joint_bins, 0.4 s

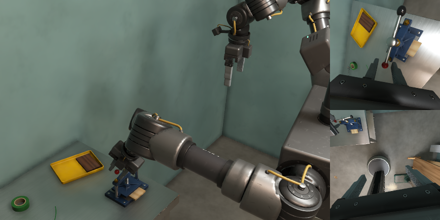R joints 152 32 -115 119 -75 50 172, 392 -236 1239, 0 0 -100, 0 -100 0, 110. L joints 98 1 -123 74 -50 -9 -105, 683 46 903, 47 -5 -88, -88 -1 -47, 36. Torso joints 737. Camera 11 1026 1907, 38 -76 -53, -88 -47 3

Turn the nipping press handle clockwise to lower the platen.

128 128 128 128 128 128 128 255 154 139 142 167 106 130 149 83 128
